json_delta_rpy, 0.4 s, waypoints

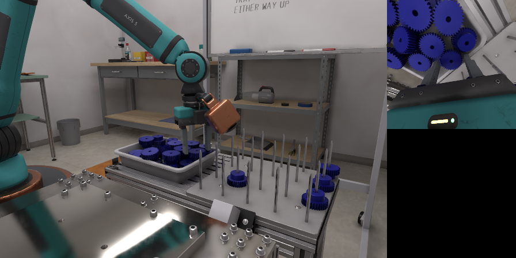R 767 70 61, 4 -1 -100, 79 61 2, 59. Camera 960 -615 300, -27 93 -25, 96 28 -1

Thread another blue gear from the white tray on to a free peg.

{"arm": {"position": {"x": -0.2, "y": -0.6, "z": -6.7}, "rotation": {"roll": -0.5, "pitch": 0.1, "yaw": 0.3}, "grip": 0.39}}
